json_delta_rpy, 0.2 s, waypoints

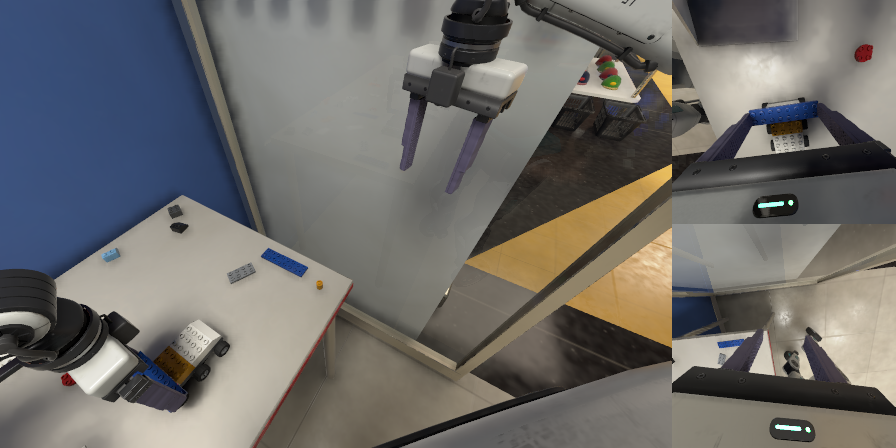R 450 -260 309, 0 0 -100, -87 -50 0, 76. L 333 251 69, 0 0 -100, 72 70 0, 121. Base. Head -15 47. Camera 147 -21 565, 66 -18 -73, -26 -97 0

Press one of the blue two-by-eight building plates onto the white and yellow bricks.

{"right": {"position": {"x": 0.2, "y": 0.2, "z": -0.4}}, "left": {"position": {"x": 0.0, "y": 0.0, "z": -2.0}, "grip": 1.00}, "head": {"pan": 0.1, "tilt": 0.0}}
